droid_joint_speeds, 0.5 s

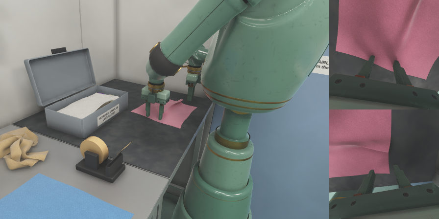R joints -23 0 2 120 41 -118 38, 214 -255 56, -1 0 -100, 1 -100 0, 48. L joints 40 -3 -86 63 66 -86 1, 330 -59 14, 0 -3 -100, -100 8 -1, 48. Torso joints 531. Base. Camera 57 779 455, 24 -88 -42, -95 -30 9

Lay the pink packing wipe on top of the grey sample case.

[0.00, 0.00, 0.00, 0.00, 0.00, 0.00, 0.00, 0.56, -0.01, 0.30, 0.03, 0.30, 0.04, -0.06, 0.02, 0.56, 0.000, 0.000, 0.000, 0.000]
